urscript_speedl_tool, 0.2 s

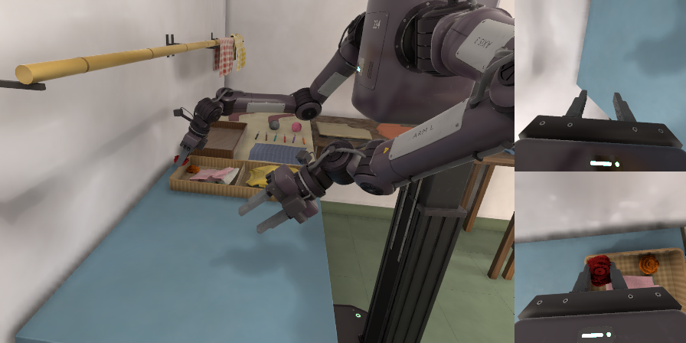R -239 443 1068, -47 88 6, 12 0 99, 32. L 13 359 576, -75 66 5, 66 74 11, 49. Base. Camera 547, 2 40 91, 100 -6 0

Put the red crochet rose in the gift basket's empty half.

speedl(in_tool([-0.017, 0.086, 0.018, 0.00, 0.00, 0.00]), a=5) # right
rq_move(183) # right
speedl(in_tool([0.000, 0.000, 0.000, 0.00, 0.00, 0.00]), a=5) # left
rq_move(142) # left
set_base([0.000, 0.000, 0.00])
